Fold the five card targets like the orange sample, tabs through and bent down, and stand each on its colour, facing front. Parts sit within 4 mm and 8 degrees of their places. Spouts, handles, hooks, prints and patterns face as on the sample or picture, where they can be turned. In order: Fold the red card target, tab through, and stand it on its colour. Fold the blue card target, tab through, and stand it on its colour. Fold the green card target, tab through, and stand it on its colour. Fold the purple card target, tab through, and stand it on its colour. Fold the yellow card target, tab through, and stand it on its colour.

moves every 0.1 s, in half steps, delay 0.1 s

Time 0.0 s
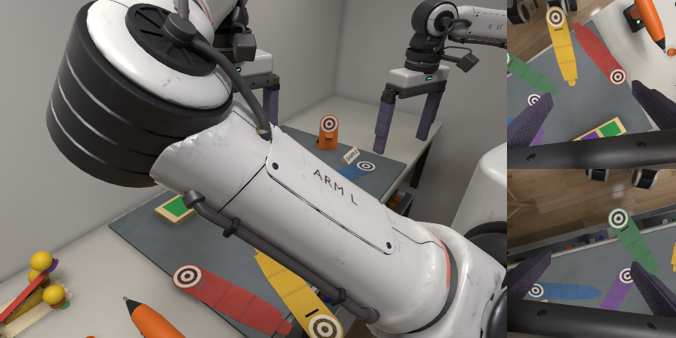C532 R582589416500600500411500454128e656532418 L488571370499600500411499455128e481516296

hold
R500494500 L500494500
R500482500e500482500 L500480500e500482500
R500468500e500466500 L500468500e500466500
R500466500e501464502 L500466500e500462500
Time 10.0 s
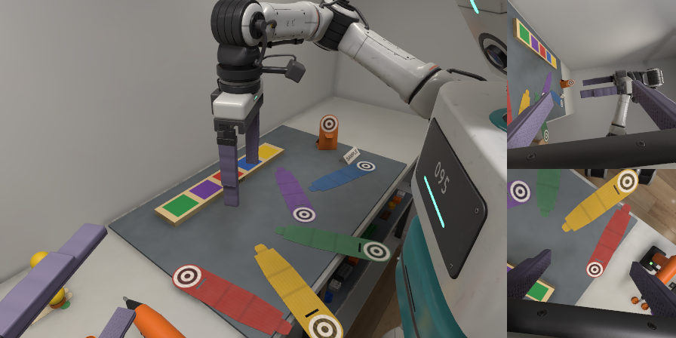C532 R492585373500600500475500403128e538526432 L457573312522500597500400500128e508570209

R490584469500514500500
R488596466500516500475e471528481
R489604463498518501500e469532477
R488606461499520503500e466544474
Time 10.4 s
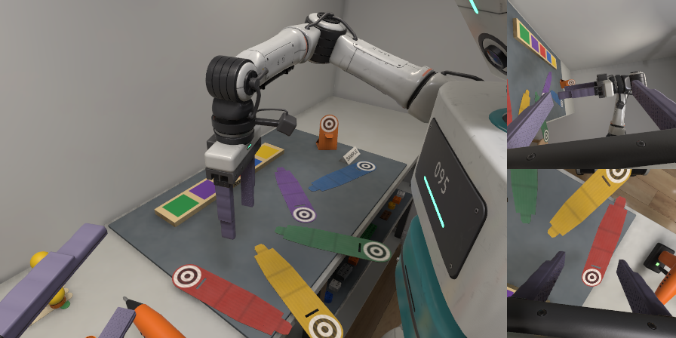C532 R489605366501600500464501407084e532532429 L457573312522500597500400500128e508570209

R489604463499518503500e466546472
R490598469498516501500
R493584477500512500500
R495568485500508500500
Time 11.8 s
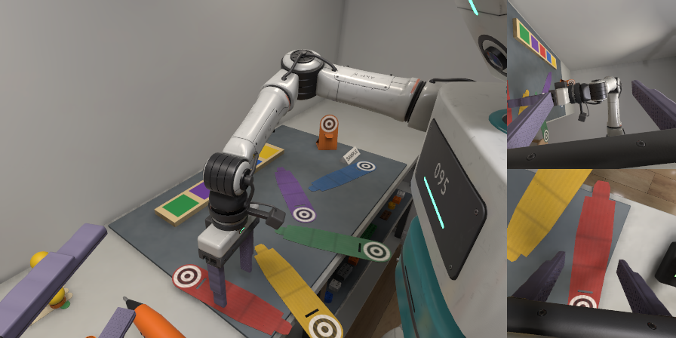C532 R487638357500600500450500414084e522549420 L457573311522500597500400500128e508570209

R498552501
R498546501
R500534500499500503500
R500520500
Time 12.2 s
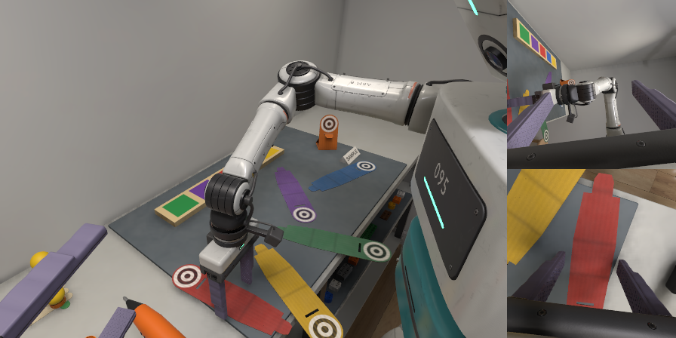C532 R486648357500600500449500414084e521554419 L457573312522500597500400500128e508570209

R500512500500500500479
hold
hold
hold
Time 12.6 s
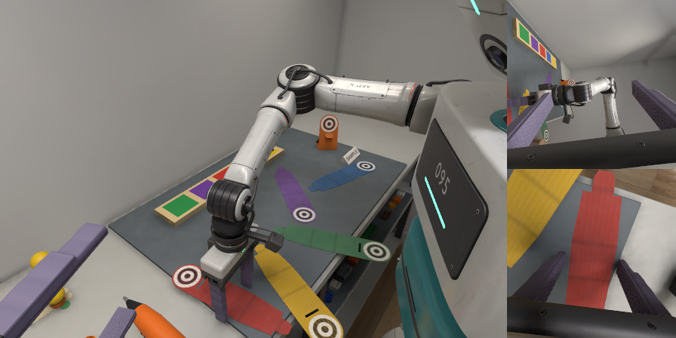C532 R486650357500600500449500414084e521556418 L458573311522500597500400500128e508570209

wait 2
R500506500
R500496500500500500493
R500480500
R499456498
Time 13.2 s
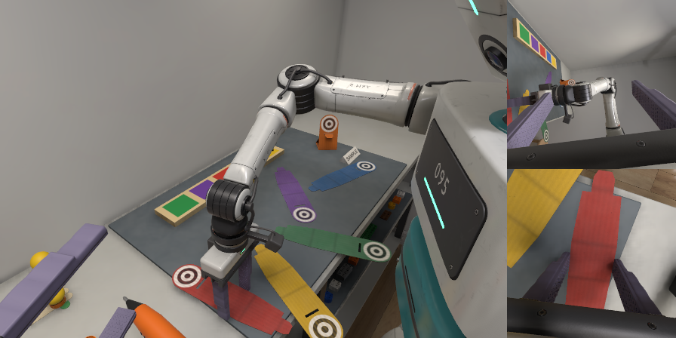C532 R486650357500600500449500414069e521556418 L457573312522500597500400500128e508571209

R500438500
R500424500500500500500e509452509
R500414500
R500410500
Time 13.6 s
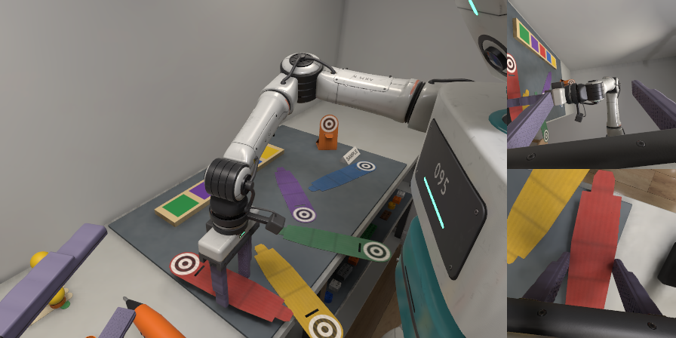C532 R486637357499600500449499414069e522548420 L457573312522500597500400500128e508570209

R500412500500502500500
R500422500500506500500
R499432498500514500500
R497444499499530498500
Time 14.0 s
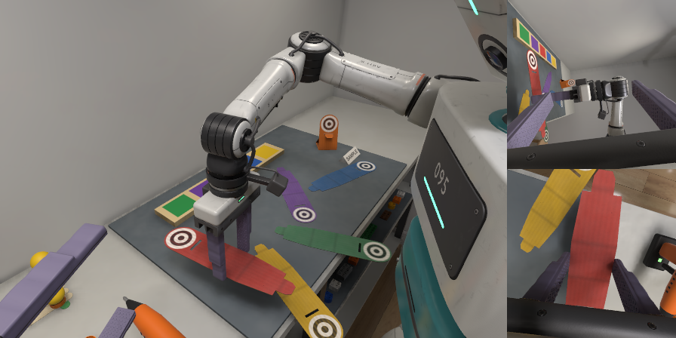C532 R486618357499600500447499415069e525539421 L457573312522500597500400500128e508570209

R495454498499546498500
R493466499500562500504e504470489
R493476499500572500500
R494480496500574500500
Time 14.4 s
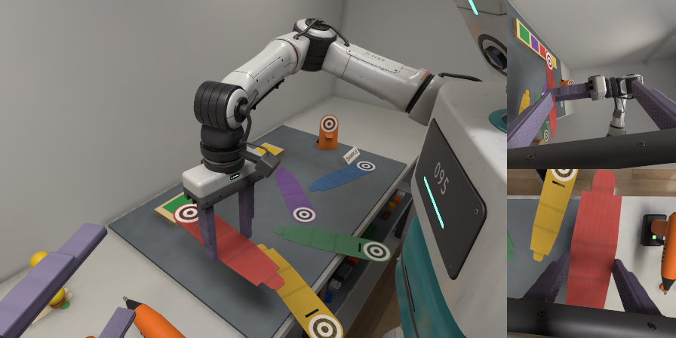C532 R485607357499600500422499438069e526533420 L457573312522500597500400500128e508570209

R492482497500576500500
R493482499500576500500
R493480499500576500500
R495480498500578500500e506472488
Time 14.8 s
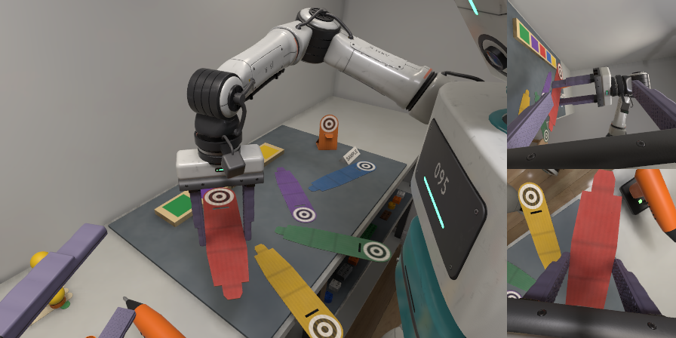C532 R484603356499600500400499490069e527529418 L457573312522500597500400500128e508570209

R492480497500578500500
R492480497498576501500
R495482498498576501500
R493480499500576500500
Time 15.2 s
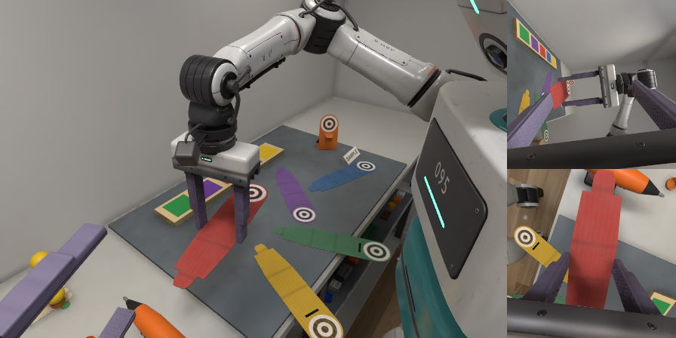C532 R482599356500600500412500548069e528523416 L457573311522500597500400500128e508570209

R492480497500576500500 L501500502500500500460
R492482497500574500500e508474485 L501504515500500500460
R495482498500572500500e508474485 L499508536500500500460
R495480498500572500500e507476488 L500512564
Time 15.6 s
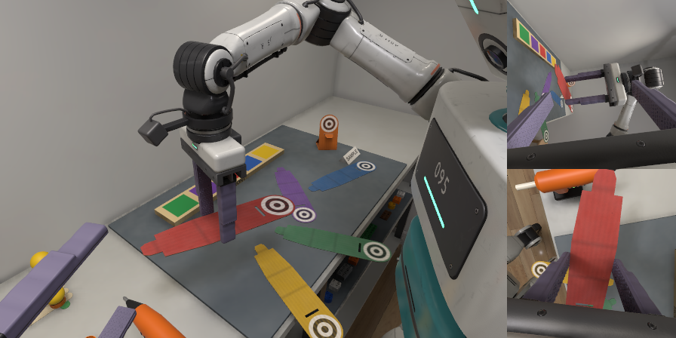C532 R481594355499600500453500588069e529519413 L458573313522500597500400500128e507571210

R493478499500572500500e508476485 L502516588500500500460
R493470499500564500500 L503516598500500500460
R495460498500554500500 L503514598498500501460
R497454499500536500500 L507510588498500501460
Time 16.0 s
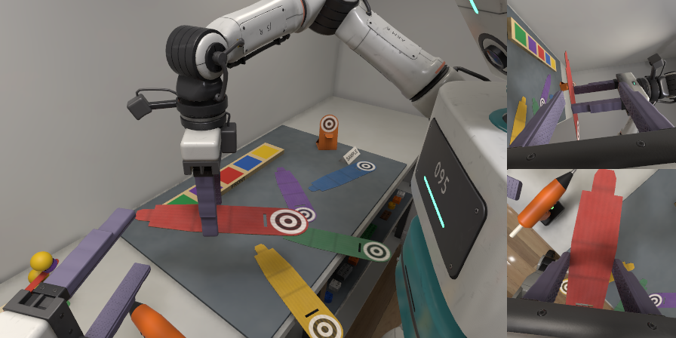C532 R479589355500600500504500600069e531513410 L458577330523500597500400500088e501574218

R500454500500520500500 L509508573500498500460
R500462500500510500500 L509504551500498500462
R500474500 L506500531
R499486498 L502498514
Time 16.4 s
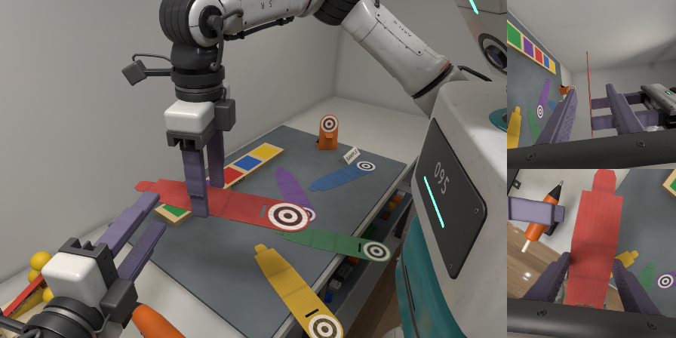C532 R479580355499600500523500597069e533509408 L460578347523500597500400500038e496576227

hold
R500500500
hold
hold
hold
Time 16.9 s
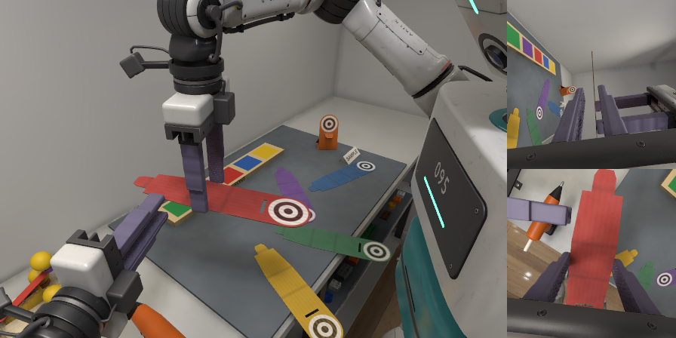C532 R479578355500600500523500597069e533509407 L461578349523500597500400500022e496576227

L503500510501500502500
L505498524502500504500
L507496539501500506500
L508496545502500508500
L508496540502500508500
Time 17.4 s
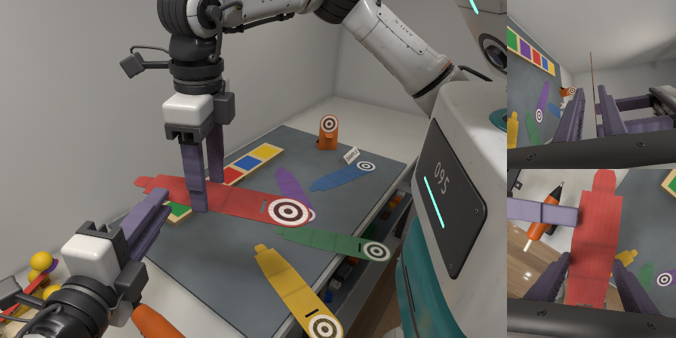C532 R479578355500600500523500597069e533509407 L462578353523500597503400499022e495577230

L505498529501500506500
L502498514
L502500504
hold
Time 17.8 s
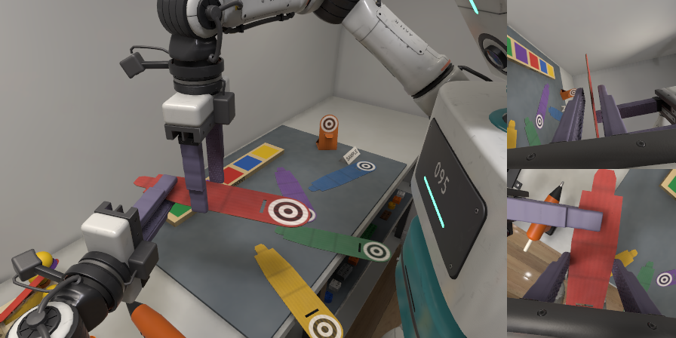C532 R479578355500600500523500597069e533509407 L463577360523500597508400498022e493577235

L500500500500500500478
L500500500
hold
hold
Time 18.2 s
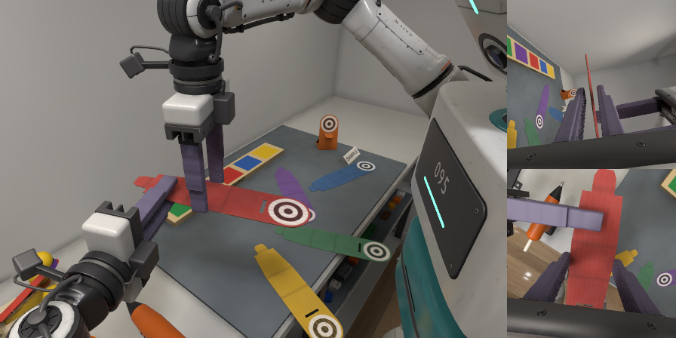C532 R479578355500600500523500597069e533509407 L463577360523500597508400498008e493577234

hold
hold
R500500500500500500517
hold
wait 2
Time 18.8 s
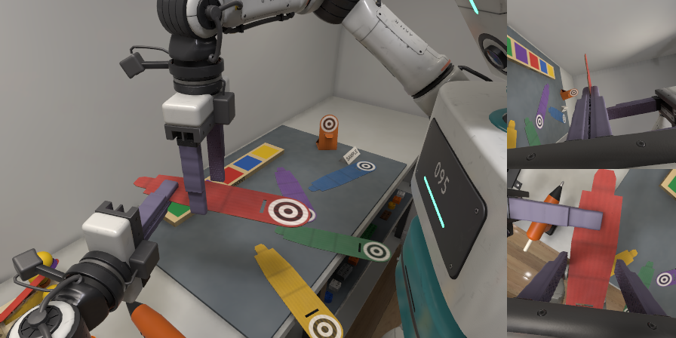C532 R479578355500600500523500597085e533509407 L463577360523500597508400499000e493577234

R500496500
R502478499
R500458500500500500460 L500500500501500502500
R488446503500500500460 L500500500503500510500
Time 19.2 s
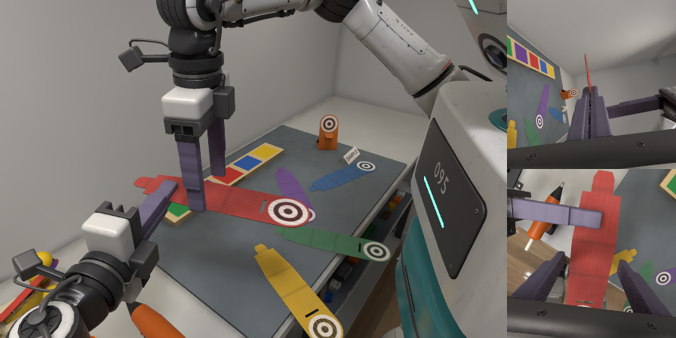C532 R479574355499600500523500597086e533508407 L463577360523500597508400498000e493577234

R472444507499500498460 L500500500504500522500
R450450511 L500500500511500550500
R434460514500500500460 L500500500518500578500e504518505
R434464514500500500460 L500502500520500592500
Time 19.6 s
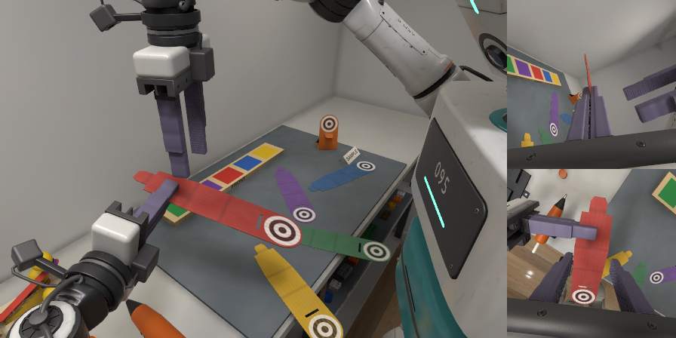C532 R471563357500600499523500597049e532508402 L463577360523500597536407492000e493579235

R442468513501500502460 L500500500522500596500
R450484511501500502479 L500500500521500585500
R456500510 L500500500516500570500
R462514509 L500500500512500552500
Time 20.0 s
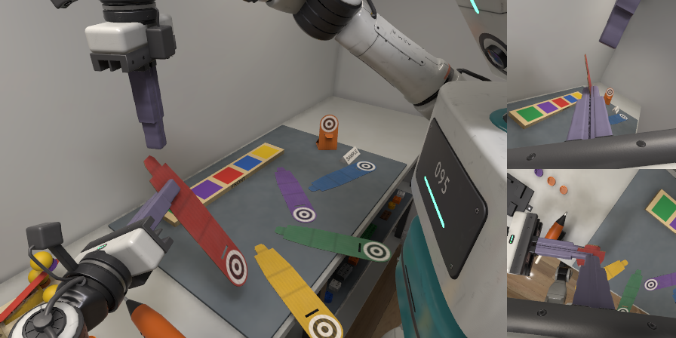C532 R459558360501600499523500597000e525512389 L463577360523500597585451480000e495585237

R472524507 L500500500509500538500
R484532503 L500500500505500520500
R497534499
R514520498
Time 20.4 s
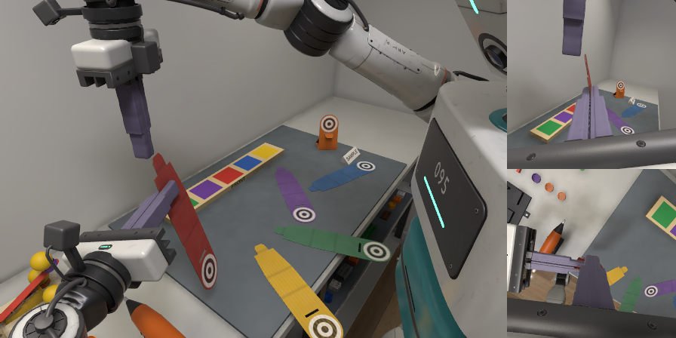C532 R454564361500600500523500597000e521517385 L463577360523500597594474478000e496588238

R531504494
R536494492
R536494492 L500500500
R534498492e521478525
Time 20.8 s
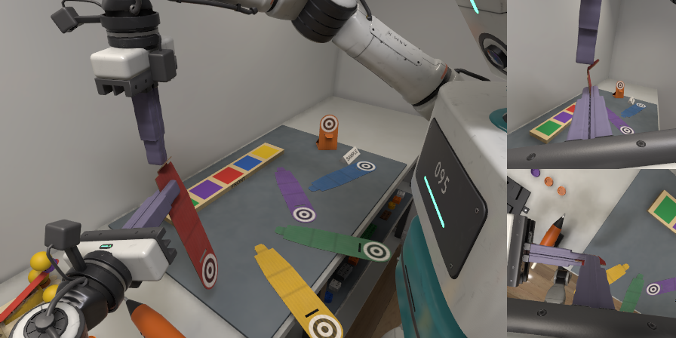C532 R460565359500600500523500597000e525514393 L463577360523500597594474477000e496587238

R531504494
R521514497
R512524497
R505526497
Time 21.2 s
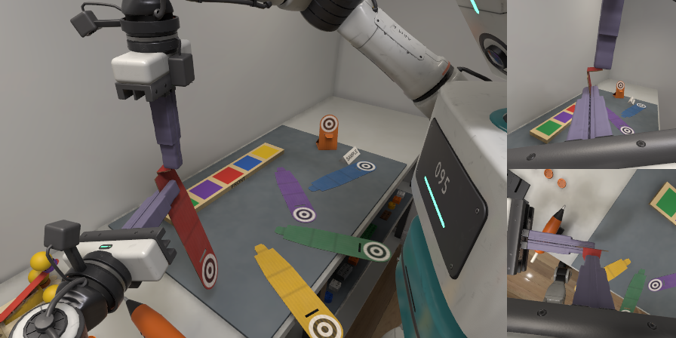C532 R466567358500600500523500597000e528510398 L463577360523500597594474478000e496588238

R504522498
R503512501
R503504501
R508494498
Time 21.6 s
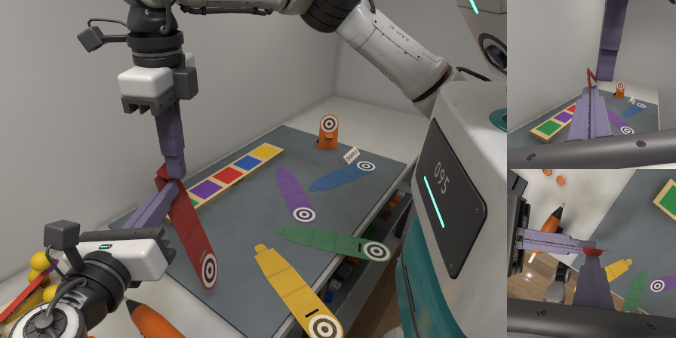C532 R466570358500600500523500597000e528511400 L463577360523500597594474478000e496587238

R513484496500500500540 L500500500499500498500
R516472497500500504540 L500500500495500485500
R513462498503500510540 L500500500493500468500
R496452502505500520540 L502500499490500452500e496482491
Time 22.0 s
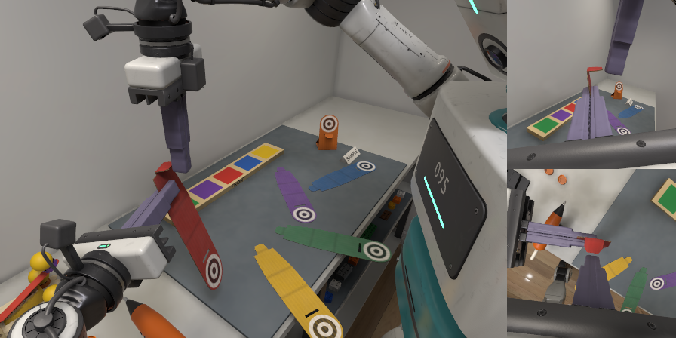C532 R469566357498600500523501597008e530509401 L463577360523500597591465478000e495587237

R475446503506500531540 L500502500486500438500
R465444506508500534540 L500500500483500424500
R462444509508500534540 L500500500482500416500
R460446510508500534529 L500500500480500412500
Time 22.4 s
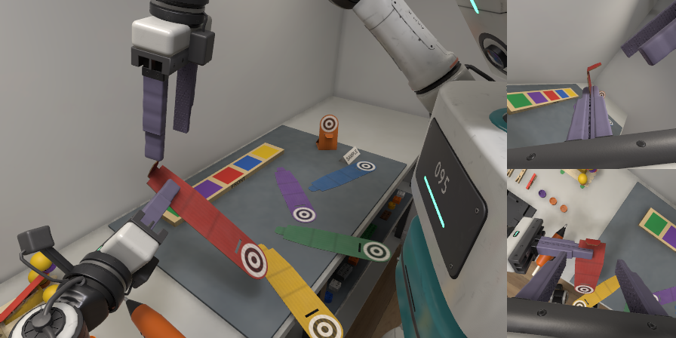C532 R464554359476597506523500597089e537502402 L463577360523500597562423485000e494583236

R460444510508500534500 L498500501480500412500
R460442508508500534500 L498500501480500412500
R460440508507500537500e533474500 L499500498479500410500
R462442509507500537500 L499500498479500410500
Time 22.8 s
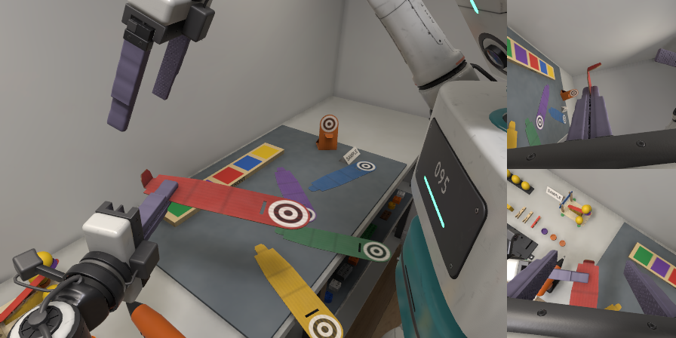C532 R455542361451587511523500597108e542497402 L463577360523500597500400500000e493578235

R467446509507500532500 L500500500482500411500
R475460508505502524500 L500500500482500411500e494468496
R484476503503500516500 L500500500480500412500
R493488499 L500500500480500412500
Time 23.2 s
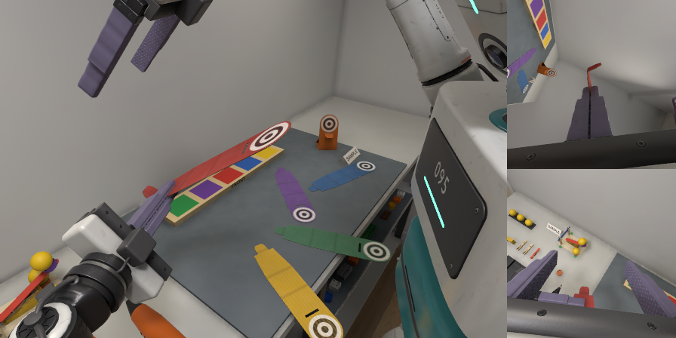C532 R449531362434574515523501597108e548493402 L463577360523500597437424515000e492571234

R498496501501500502500 L500500500480502412500
L500500500480502412500
L500500500481500414500
L501500502482500420500
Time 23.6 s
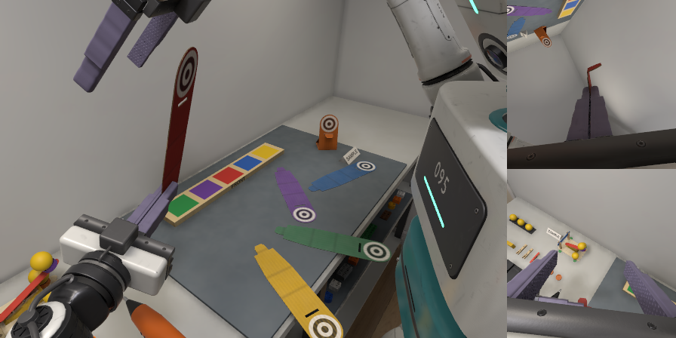C532 R448530363432572515523501597108e548493402 L463577360523500597404483523000e490565234

L500500500484500430500
L500500500489500445500
L500500500492500460500
L500500500494500478500
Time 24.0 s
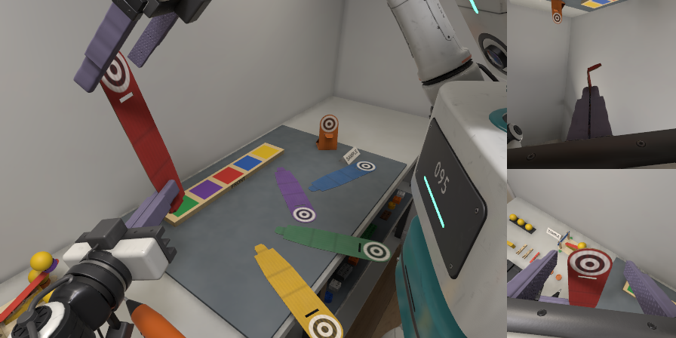C532 R448530362432572515523501597108e548493402 L463577360523500597408532522000e490561234

hold
hold
hold
R494506501500500500474
R487510502501500502500
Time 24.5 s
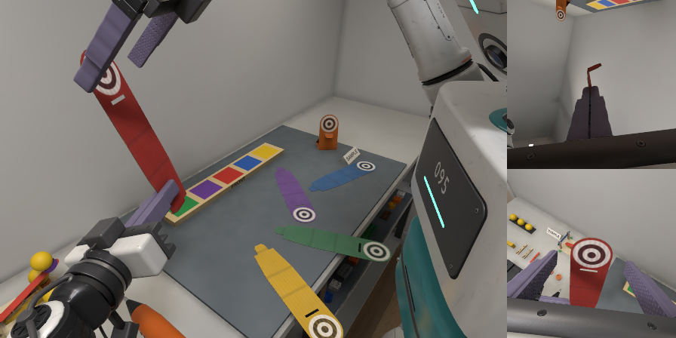C532 R448530362432572515523501597108e548493402 L463577360523500597410538521000e490560234

R479518503
R478522504501500502500
R479518503
R486514502501500502500
